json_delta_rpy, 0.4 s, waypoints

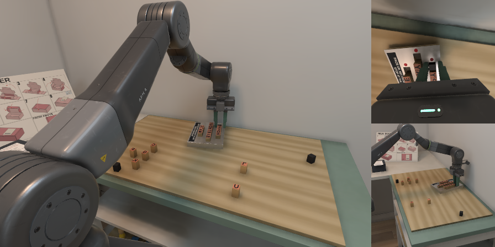R 747 -198 47, 0 0 -100, -1 -100 0, 25. Camera -87 -232 423, 89 20 -41, 20 -98 -4

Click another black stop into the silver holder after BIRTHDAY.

{"arm": {"position": {"x": -10.0, "y": 10.7, "z": 24.3}, "rotation": {"roll": 0.1, "pitch": 0.0, "yaw": -0.1}}}
